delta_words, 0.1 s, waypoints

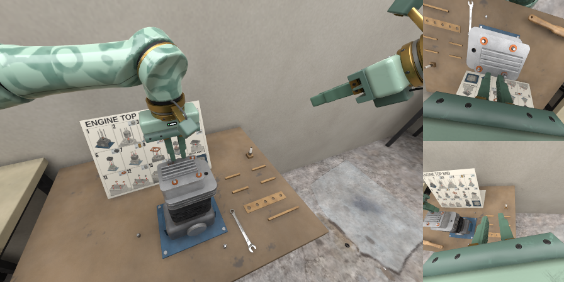R 236 154 312, -40 70 60, 82 -2 57, 22. L -83 281 270, 0 100 1, -94 1 -35, 14. Base. Head 0 41. Camera 566, 0 66 75, 100 0 0

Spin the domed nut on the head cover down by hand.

R up 1 near 1 tipaway 0 L right 4 up 1 away 1 tipnear 1 cw 1 open 1 B500500500 E498500
